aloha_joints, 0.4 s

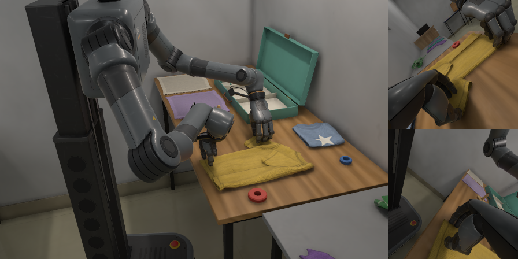R joints 23 50 -68 124 60 -52 -38, 313 -17 24, 1 1 -100, -25 97 0, 31, tips 17 23 123, 26 70 125, 6 71 125, -15 71 121. L joints 17 37 -34 98 65 -63 -45, 506 123 22, 0 0 -100, -24 97 0, 33, tips 16 -22 123, 26 -72 125, 6 -72 125, -15 -72 121. Torso joints 720. Base. Camera 298 -1072 725, -2 88 -48, 100 0 -5
[0.294, 0.641, -0.597, 1.719, 1.137, -1.096, -0.785, 0.34, 0.016, -0.022, 0.123, 0.026, -0.072, 0.125, 0.006, -0.072, 0.125, -0.015, -0.072, 0.121, 0.405, 0.865, -1.185, 2.164, 1.045, -0.909, -0.667, 0.32, 0.017, 0.023, 0.123, 0.026, 0.070, 0.125, 0.006, 0.071, 0.125, -0.015, 0.071, 0.121, 0.720, 0.000, 0.000, 0.000]

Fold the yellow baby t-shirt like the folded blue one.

[0.292, 0.634, -0.604, 1.701, 1.135, -1.084, -0.798, 0.35, 0.016, -0.022, 0.123, 0.026, -0.072, 0.125, 0.006, -0.072, 0.125, -0.015, -0.072, 0.121, 0.401, 0.856, -1.192, 2.144, 1.041, -0.898, -0.678, 0.33, 0.017, 0.022, 0.123, 0.026, 0.070, 0.125, 0.006, 0.070, 0.124, -0.015, 0.071, 0.121, 0.720, 0.000, 0.000, 0.000]
